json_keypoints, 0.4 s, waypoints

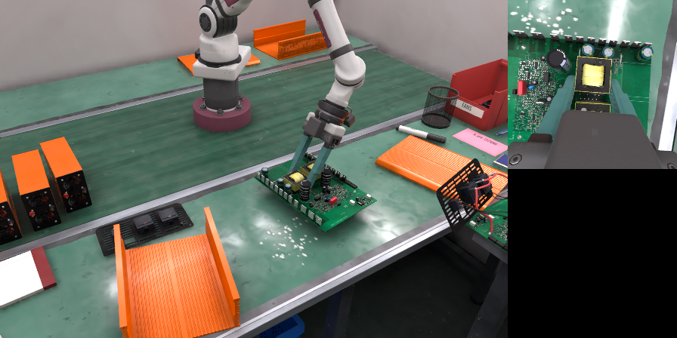R 284 -318 56, -30 -37 -88, -79 62 1, 43. Camera 371 -1093 622, -20 79 -58, 97 24 0
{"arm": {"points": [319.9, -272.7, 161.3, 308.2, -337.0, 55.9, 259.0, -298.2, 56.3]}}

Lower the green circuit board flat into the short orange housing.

{"arm": {"points": [320.2, -273.0, 186.7, 304.5, -334.6, 81.6, 263.2, -301.9, 81.8]}}
